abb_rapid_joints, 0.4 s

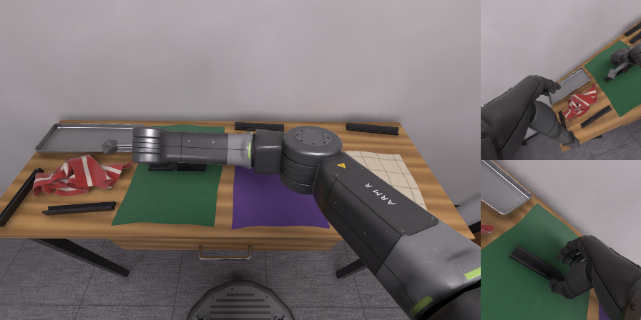R joints 75 -15 -91 68 33 -83 87, 485 198 866, 5 0 -100, 100 1 5, 41, tips 15 19 124, 21 75 125, 4 74 125, -13 75 122, -28 77 109. L joints -12 84 65 121 94 -104 26, 303 429 1180, 0 0 -100, -100 0 0, 96, tips 15 12 123, 21 -106 124, 4 -106 125, -13 -107 122, -28 -104 102. Torso joints 294. Base. Head 0 50. Camera 87 4 1377, 61 0 -79, 0 -100 0
T_ROB_R: MoveAbsJ [75.0,-14.9,-91.3,68.0,33.5,-82.8,86.7], vmax, fine, tool0;
T_ROB_R: g_MoveTo 40.6;
T_ROB_R: Set_thumb [14.6,19.0,124.0];
T_ROB_R: Set_index [20.9,74.7,125.0];
T_ROB_R: Set_middle [4.1,74.5,125.0];
T_ROB_R: Set_ring [-12.5,75.0,121.8];
T_ROB_R: Set_little [-27.9,76.9,109.1];
T_ROB_L: MoveAbsJ [-12.1,83.9,65.4,121.0,93.8,-104.0,26.1], vmax, fine, tool0;
T_ROB_L: g_MoveTo 96.0;
T_ROB_L: Set_thumb [15.0,12.0,123.1];
T_ROB_L: Set_index [21.1,-105.7,124.2];
T_ROB_L: Set_middle [4.0,-106.2,125.3];
T_ROB_L: Set_ring [-12.6,-106.9,121.5];
T_ROB_L: Set_little [-28.1,-104.4,102.2];
Set_torso [293.6];
Set_base [0.0,0.0,0.0];
Set_head [0.0,50.0];

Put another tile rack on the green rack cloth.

T_ROB_R: MoveAbsJ [77.8,-3.2,-89.4,81.1,35.9,-85.3,85.8], vmax, fine, tool0;
T_ROB_R: g_MoveTo 40.9;
T_ROB_R: Set_thumb [14.5,17.9,124.3];
T_ROB_R: Set_index [20.9,75.0,124.8];
T_ROB_R: Set_middle [4.1,74.7,125.2];
T_ROB_R: Set_ring [-12.5,74.7,121.8];
T_ROB_R: Set_little [-27.9,77.0,109.1];
T_ROB_L: MoveAbsJ [-12.2,83.8,65.3,121.2,93.6,-103.8,26.1], vmax, fine, tool0;
Set_torso [295.2];
Set_base [-0.2,-0.1,0.0];
